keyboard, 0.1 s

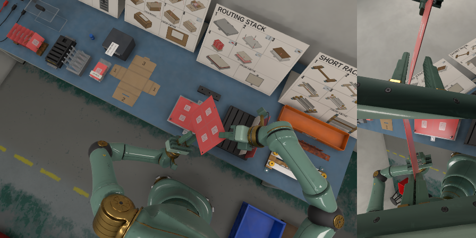R 162 794 104, -62 78 12, 77 63 -11, 1. L 64 918 122, 60 -68 42, 78 62 -12, 28. Base. Camera 1101, 0 98 20, 100 0 0

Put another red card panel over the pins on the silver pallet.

R> x1 L> d2 r2 w2
